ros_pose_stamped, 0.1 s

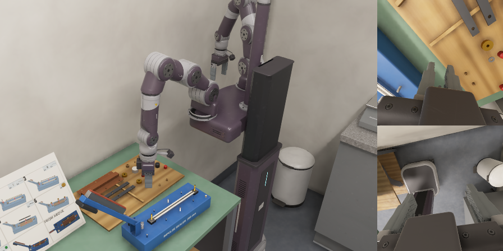R 303 -278 253, 0 0 -100, 0 -100 0, 94. L 74 506 93, -1 0 -100, 67 -74 0, 21. Base. Camera -810 1409 1127, 52 -68 -51, -77 -63 5
right_pose: {position: {x: 0.3033, y: -0.2784, z: 0.2527}, orientation: {x: 1.000, y: 0.000, z: 0.000, w: 0.001}}
right_gripper: {position: 0.0940}
left_pose: {position: {x: 0.0745, y: 0.5060, z: 0.0931}, orientation: {x: 0.933, y: 0.360, z: -0.004, w: 0.000}}
left_gripper: {position: 0.0213}
base: {forward: 0.0000, left: 0.0000, turn_left: 0.000}

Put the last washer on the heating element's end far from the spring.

right_pose: {position: {x: 0.3035, y: -0.2784, z: 0.2525}, orientation: {x: 1.000, y: 0.000, z: -0.001, w: 0.000}}
left_pose: {position: {x: 0.1063, y: 0.4773, z: 0.0823}, orientation: {x: 0.961, y: 0.278, z: -0.002, w: 0.004}}
base: {forward: 0.0001, left: 0.0000, turn_left: 0.000}
